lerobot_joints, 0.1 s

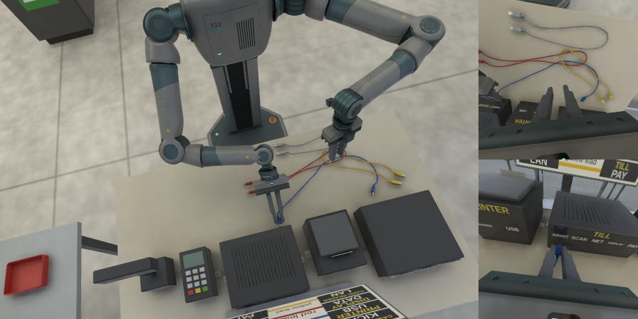R joints 50 15 -79 95 -2 -80 80, 726 0 899, 82 -1 -57, -1 -100 0, 16. L joints 83 52 -89 120 73 -83 -95, 572 261 1013, 20 -1 -98, -28 96 -6, 26. Torso joints 804. Base. Camera 952 -88 2010, -42 0 -91, 22 97 -10
{"right_j1.pos": 50.5, "right_j2.pos": 15.0, "right_j3.pos": -78.8, "right_j4.pos": 94.9, "right_j5.pos": -2.1, "right_j6.pos": -79.7, "right_j7.pos": 79.7, "right_grip.pos": 13, "left_j1.pos": 83.1, "left_j2.pos": 52.3, "left_j3.pos": -89.4, "left_j4.pos": 119.6, "left_j5.pos": 73.1, "left_j6.pos": -83.2, "left_j7.pos": -95.0, "left_grip.pos": 21, "t1.pos": 803.6, "forward.pos": 0.0, "left.pos": 0.0, "turn_left.pos": 0.0}

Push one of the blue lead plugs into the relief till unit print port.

{"right_j1.pos": 50.5, "right_j2.pos": 15.0, "right_j3.pos": -78.7, "right_j4.pos": 94.0, "right_j5.pos": -2.1, "right_j6.pos": -78.8, "right_j7.pos": 79.6, "right_grip.pos": 0, "left_j1.pos": 83.1, "left_j2.pos": 52.3, "left_j3.pos": -89.4, "left_j4.pos": 119.6, "left_j5.pos": 73.1, "left_j6.pos": -83.2, "left_j7.pos": -95.0, "left_grip.pos": 21, "t1.pos": 803.6, "forward.pos": 0.1, "left.pos": 0.0, "turn_left.pos": 0.0}
